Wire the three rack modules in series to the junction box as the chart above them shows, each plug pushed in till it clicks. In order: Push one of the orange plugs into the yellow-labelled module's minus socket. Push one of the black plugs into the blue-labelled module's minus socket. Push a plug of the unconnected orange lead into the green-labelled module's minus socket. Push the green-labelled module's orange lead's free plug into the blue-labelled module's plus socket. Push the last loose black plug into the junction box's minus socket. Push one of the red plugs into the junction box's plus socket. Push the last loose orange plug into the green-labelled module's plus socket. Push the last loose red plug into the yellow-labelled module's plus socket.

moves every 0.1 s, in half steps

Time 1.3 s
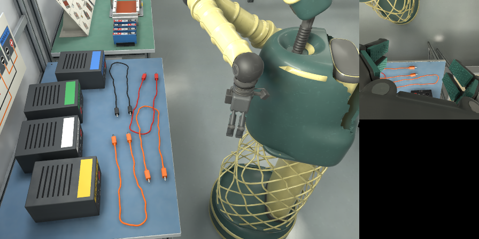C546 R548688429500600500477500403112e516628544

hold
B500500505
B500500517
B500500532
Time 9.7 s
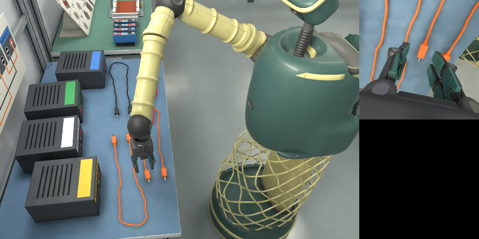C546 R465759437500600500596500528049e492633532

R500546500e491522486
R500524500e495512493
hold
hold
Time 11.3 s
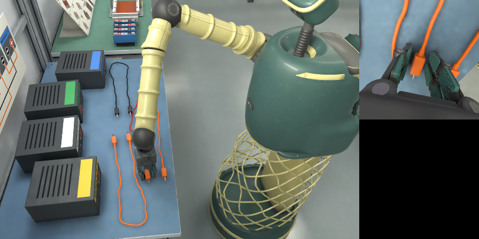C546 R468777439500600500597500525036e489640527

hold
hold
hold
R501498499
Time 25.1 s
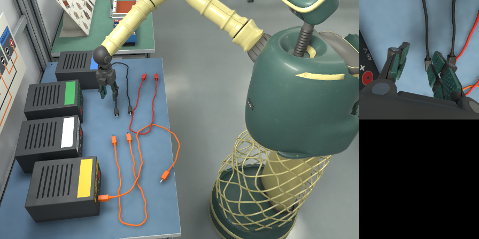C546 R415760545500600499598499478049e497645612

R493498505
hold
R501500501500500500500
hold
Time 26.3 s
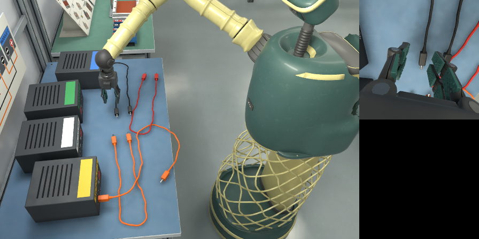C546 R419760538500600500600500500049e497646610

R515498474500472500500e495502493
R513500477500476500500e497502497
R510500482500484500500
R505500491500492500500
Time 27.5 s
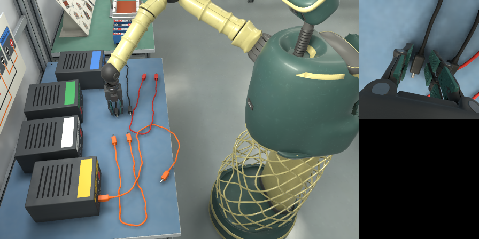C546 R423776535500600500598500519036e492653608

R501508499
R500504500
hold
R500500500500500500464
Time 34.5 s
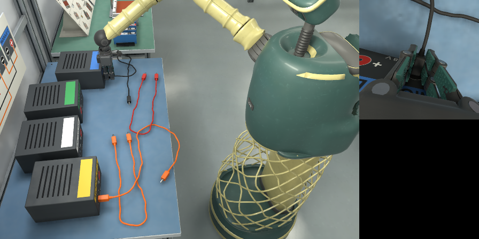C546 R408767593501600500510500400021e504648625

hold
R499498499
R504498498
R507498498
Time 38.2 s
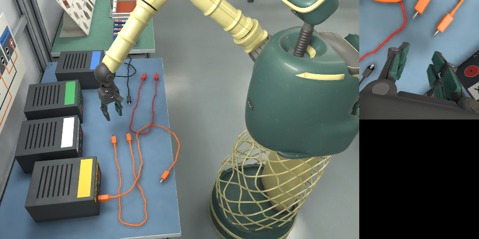C546 R425755505500600500414500448049e499619561

R514508403499536501500e500498409
R514516406499536501500e501504412
R510520426500528500500e499510429
R507518450500520500500
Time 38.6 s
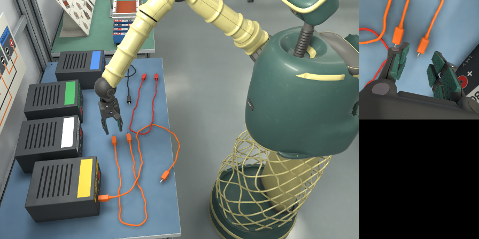C546 R427759487500600500404500470049e499620542

R504512474
R502502491497504500500
hold
hold
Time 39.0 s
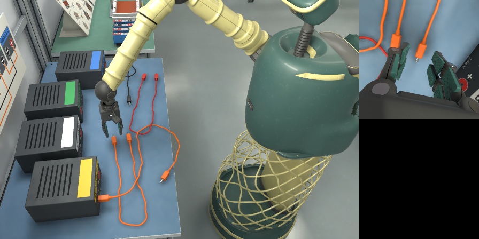C546 R428760485500600499403500474049e499621538

R500500500
hold
R499500501
R499502501
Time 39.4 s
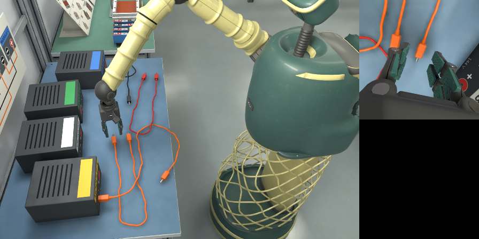C546 R428760485500600499404500474049e499621539

R500502503
hold
R500498500
hold
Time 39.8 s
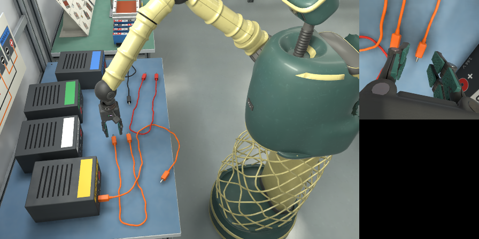C546 R428760485500600499404500474049e499621539

R498522493500502500492
R496560483503506500500
R496578480503506500492
R498562487e476538482
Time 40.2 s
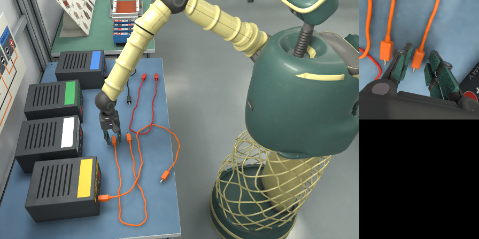C546 R427770482500600501403500477036e495627533

R501538501e484524499
R502522504e491514498
R501512499e496508496
R500504494e499502499
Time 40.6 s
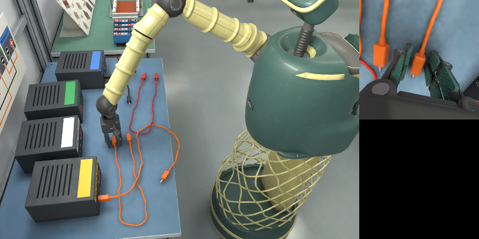C546 R427777482500600500403500477036e493631532

hold
hold
R500500500500500500464
R500500500
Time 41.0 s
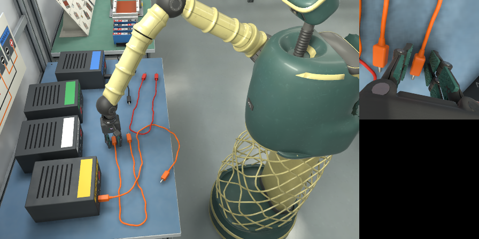C546 R427777482500600500403500477032e493631532

hold
hold
R500496500
R500482500
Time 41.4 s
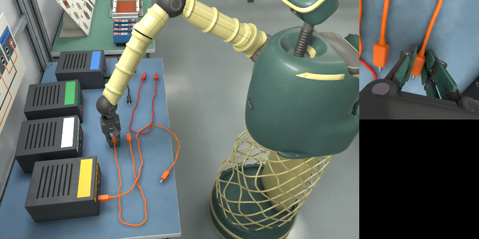C546 R427776482500600501403500477020e493631532

R500462500
R500432500
R503416500
R503442500
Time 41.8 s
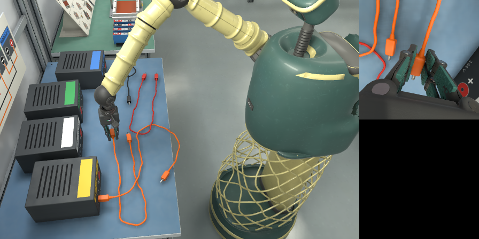C546 R427763482499600500403500477020e498623534

R500482500
R497502500
hold
hold
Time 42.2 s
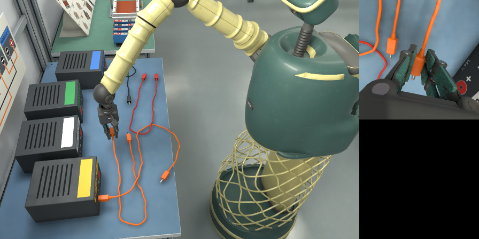C546 R427761482500600500403500477020e498622535

R498490511500492500500
R492484527500484500500
R487478545500476500500e496496558
R484474558500468500500
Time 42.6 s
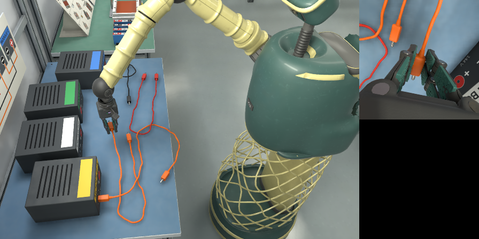C546 R425758490500600501407500463020e498621542

R481478563500464500500
R480486565500464500500
R480492565500464500500
R478494566500464500500e493512571
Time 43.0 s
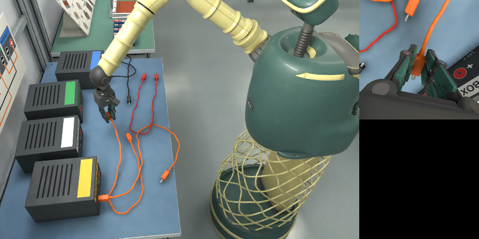C546 R420755504500600500421500439020e497622557

R480498568500464500500e493516571
R480500568500466500500e494518567
R480500568501466501500e497518564
R480498565501464501500
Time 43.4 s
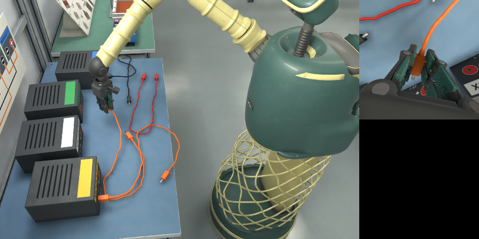C546 R416755517500600500438500422021e496625573

R480498565500464500500
R478500566500464500500
R480500568501464501500e501524559
R480500568501466501500e502524561
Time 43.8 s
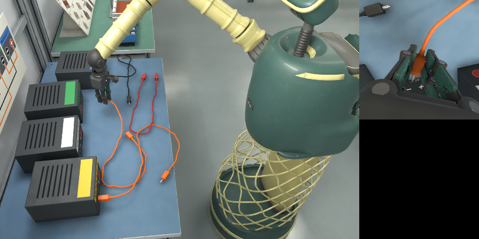C546 R411755532500600500462500408021e496630586

R480502565500466500500e502526555
R481506563501464499500e502528552
R481514563503464500500
R481524561501464501500
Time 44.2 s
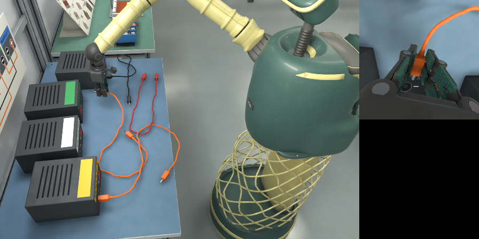C546 R406757548500600500491500400021e496636598

R477536549500464500500
R475544537500466500500
R476542518501472501500
R482532505501480501500
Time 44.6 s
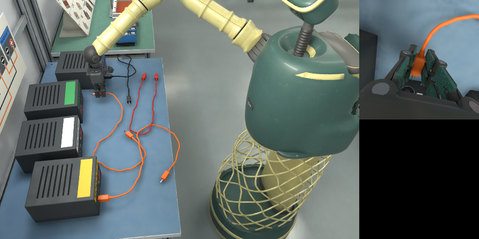C546 R401767555500600500515500401021e493646602

R492514500
R499502499499498501500
R500496497
hold
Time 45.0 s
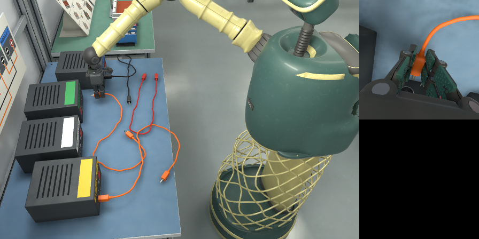C546 R400768555500600500517500401021e492647602

hold
hold
R503498497e500506506
Re502504504
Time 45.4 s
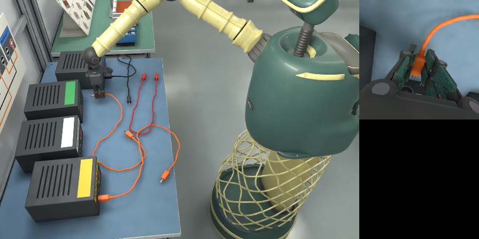C546 R400768554500600500517500401021e492648603

hold
hold
hold
R475498501500498500500
R452496503
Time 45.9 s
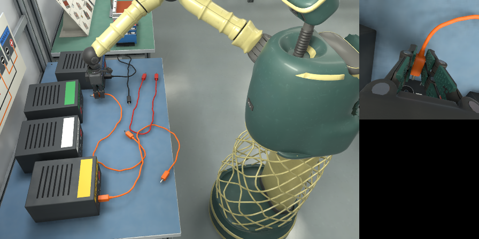C546 R398767555500600500518500402021e491649602

R457500500
R476500497501500501500
R486496495
R486496495
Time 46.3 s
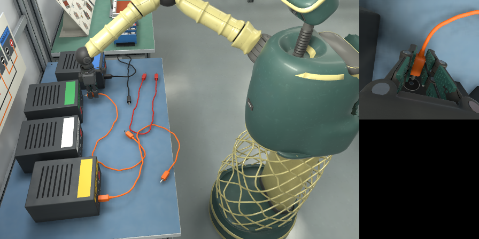C546 R392768555500600500518500402021e488652598

R483500495
R481500497
R480498496
R480498496e490516491
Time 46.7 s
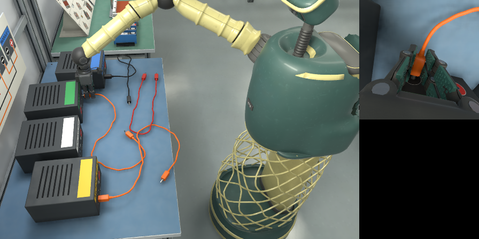C546 R388767554500600500518500402021e486655595

R477498496e487520491
R477498496
R483500495
hold
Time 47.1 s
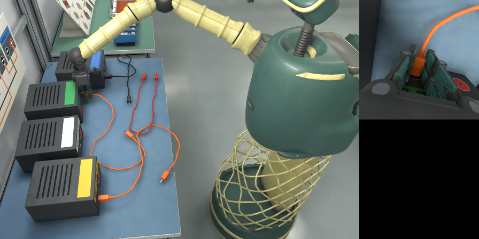C546 R384767553501600500518500402021e484658594

hold
R499498499
R504498498
R507498498
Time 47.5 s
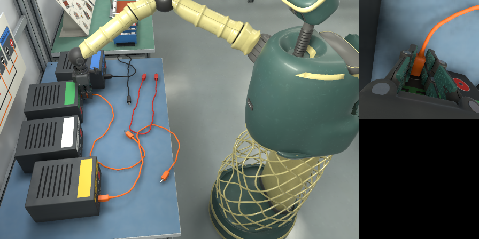C546 R384767553500600500518500402021e485657594

hold
hold
R506498500500500500522
hold
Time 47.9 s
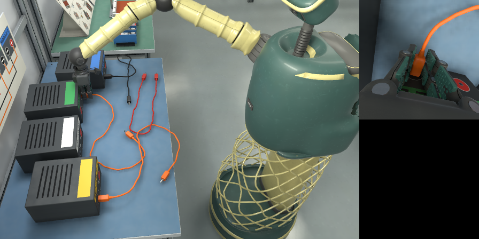C546 R385767553500600501517501401031e485656594

hold
hold
hold
hold
hold
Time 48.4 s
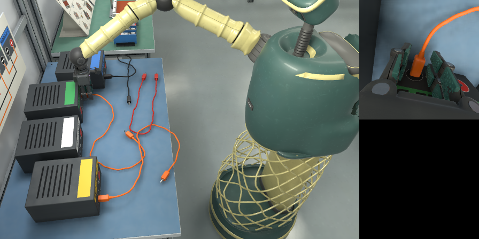C546 R385767554500600500517500402043e485656594

R504476498
R514452496
R536440484500504500500
R558444468500510500506e531444517
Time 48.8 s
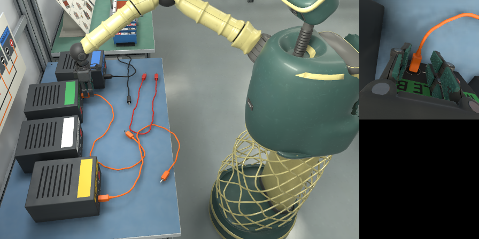C546 R387761553500600500517500401043e488649596

R568464448500520500500
R570488434499532499500
R571500424500538497500
R572500425500538497500
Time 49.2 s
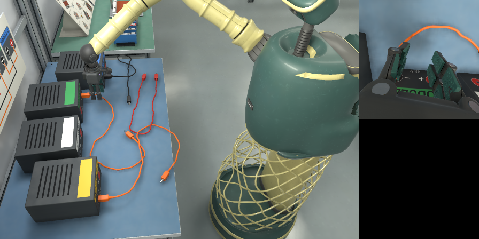C546 R404755539499600500495500400049e493637593

R572498425500538500500e513454458
R571498426500538500500
R571500424499536499500
R570500421500536497500
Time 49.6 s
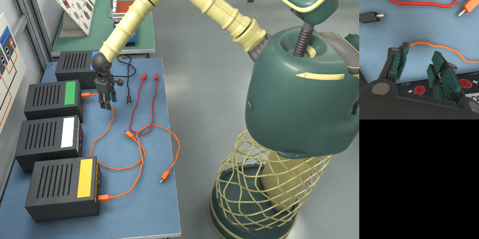C546 R418755525499600500470500405049e497626582

R570500421500538497500e515460435
R569502422499538499500e516462437
R569510428499536499500e516466428
R565516430499536499500e514472424
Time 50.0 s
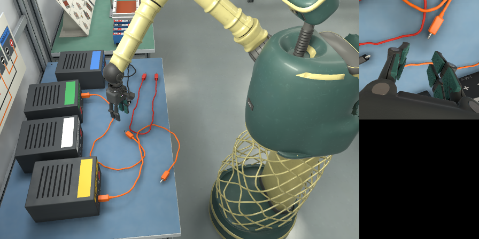C546 R435756506500600500441500419049e501617566

R553520443500530500500e509484436
R536518460500520500500e506492454
R520512480499510499500e502498477
hold
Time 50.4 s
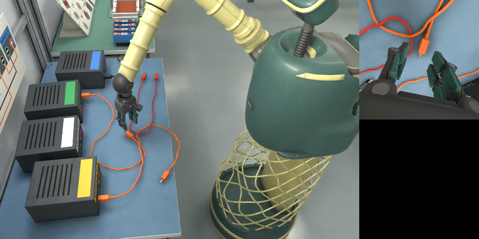C546 R444760497500600501428500430049e503614555

hold
hold
R507530477500498500484
R516558458500496500500
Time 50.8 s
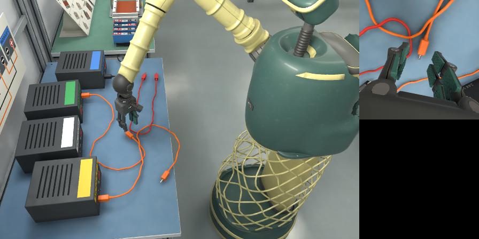C546 R444762495500600500429500430048e501616553

R512554468
R502532491
R502524504e487516499
R501526501
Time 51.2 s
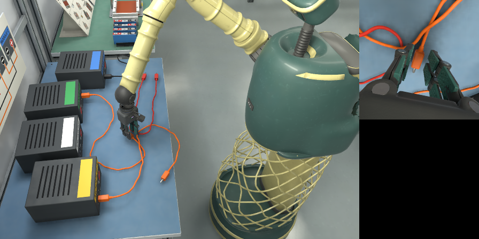C546 R446771492500600500430500429033e498620547

R500526497
R500518497
hold
hold
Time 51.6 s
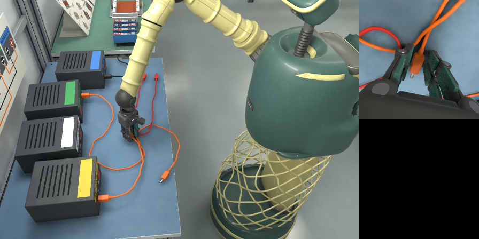C546 R446775491500600500430500429033e496623546

R500502500500500500468
hold
hold
hold
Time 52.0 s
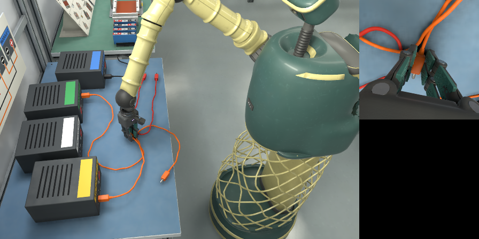C546 R446775491500600500430500429021e496623546

R500498500
R500484500
R500464500
R501434499e526464525
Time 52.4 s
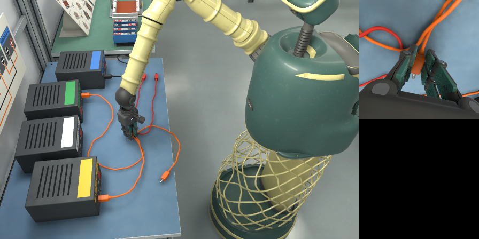C546 R446773491500600500430500429021e498620547

R501416499e533458532
R500440500
R500480500
R499500499
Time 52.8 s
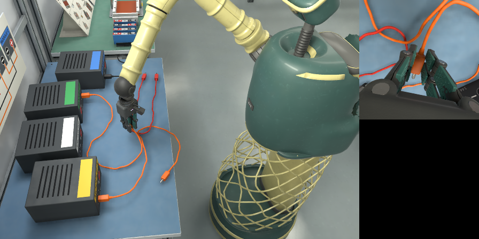C546 R446759491500600500430500429021e503614551

hold
hold
hold
R500500500
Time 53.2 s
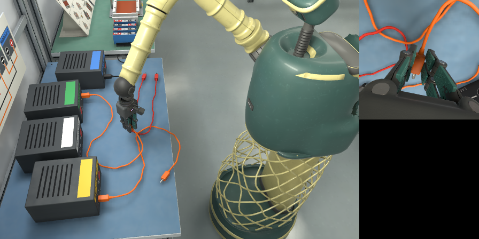C546 R446760491500600500430500429021e503614551

hold
hold
hold
R488490516500496500500
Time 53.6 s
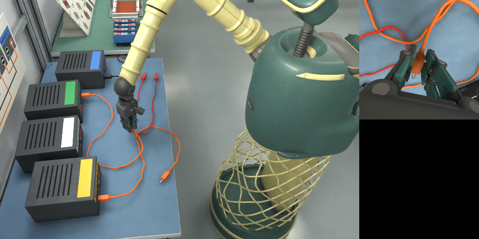C546 R446760492500600500430500429021e503614551

R477480535500490500500
R461476559500486500500
R449478575500484500500e493514574
R442486580500484500500e488522580
